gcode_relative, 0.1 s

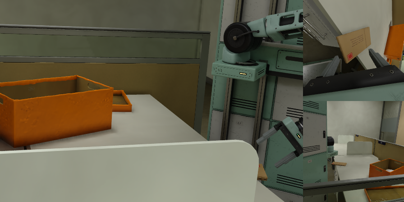R 546 99 74, 28 -68 -68, 26 -63 73, 90. Camera 2017 367 596, -87 -42 -25, -45 89 7

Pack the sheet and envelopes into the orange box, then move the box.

G91 G1 X-2.6 Y6.7 Z-13.4 A-5.6 B-2.4 C0.1 S90.5
